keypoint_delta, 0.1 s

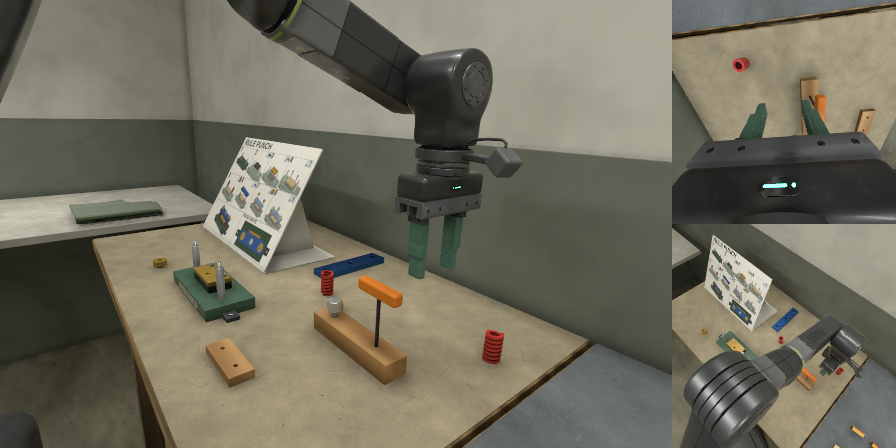R 133 189 478, 0 100 0, -82 0 -58, 50. Base. Camera 342, 1 28 96, 100 -2 0

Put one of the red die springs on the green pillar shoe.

R552518503500500500500500501 B500500500
